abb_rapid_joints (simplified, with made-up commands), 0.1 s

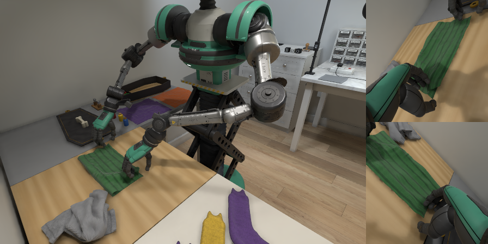R joints 34 56 -59 106 28 -48 47, 476 -210 790, 1 0 -100, 98 19 1, 38, tips 15 20 124, 21 73 125, 4 74 125, -13 74 122, -28 76 110. L joints 52 39 -77 97 38 -46 31, 485 58 790, 0 0 -100, -82 58 0, 39, tips 15 -20 124, 21 -74 125, 4 -74 125, -12 -74 122, -28 -77 110. Torso joints 303. Base. Camera 772 616 1330, -59 -63 -50, -71 70 -5
T_ROB_R: MoveAbsJ [33.9,56.4,-59.5,106.1,27.6,-48.3,47.0], v10, fine, tool0;
T_ROB_R: g_MoveTo 38.1;
T_ROB_R: Set_thumb [15.1,20.5,124.4];
T_ROB_R: Set_index [21.1,73.5,125.3];
T_ROB_R: Set_middle [3.6,73.7,125.0];
T_ROB_R: Set_ring [-12.6,74.0,121.7];
T_ROB_R: Set_little [-28.0,76.1,109.6];
T_ROB_L: MoveAbsJ [51.6,39.5,-77.3,96.9,37.8,-45.7,30.9], v10, fine, tool0;
T_ROB_L: g_MoveTo 38.8;
T_ROB_L: Set_thumb [14.8,-20.1,124.1];
T_ROB_L: Set_index [21.2,-74.0,125.4];
T_ROB_L: Set_middle [3.9,-73.9,125.0];
T_ROB_L: Set_ring [-12.5,-74.1,121.8];
T_ROB_L: Set_little [-27.6,-76.7,109.5];
Set_torso [302.6];
Set_base [0.0,0.0,0.0];

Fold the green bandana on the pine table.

T_ROB_R: MoveAbsJ [34.3,58.7,-58.5,109.9,29.3,-50.4,47.2], v200, fine, tool0;
T_ROB_R: g_MoveTo 39.5;
T_ROB_R: Set_thumb [15.2,19.6,124.4];
T_ROB_R: Set_index [21.1,74.0,125.3];
T_ROB_R: Set_middle [3.6,74.4,125.0];
T_ROB_R: Set_ring [-12.6,74.5,121.7];
T_ROB_R: Set_little [-28.0,76.6,109.5];
T_ROB_L: MoveAbsJ [52.5,41.5,-76.5,100.7,39.0,-48.1,31.2], v200, fine, tool0;
T_ROB_L: g_MoveTo 40.1;
T_ROB_L: Set_thumb [14.9,-19.3,124.1];
T_ROB_L: Set_index [21.2,-74.5,125.3];
T_ROB_L: Set_middle [3.9,-74.4,124.9];
T_ROB_L: Set_ring [-12.5,-75.1,121.8];
T_ROB_L: Set_little [-27.6,-77.3,109.5];
Set_base [0.0,-0.1,0.0];
